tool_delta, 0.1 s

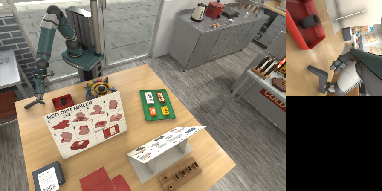R -608 928 679, -49 83 -26, 48 1 -88, 34, tips 15 22 124, 24 71 125, 6 72 125. Base. Camera 1007, 10 76 64, 99 -13 0

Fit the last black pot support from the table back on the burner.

R501500512501500501499t500500500i500500500m500500500 B500500500
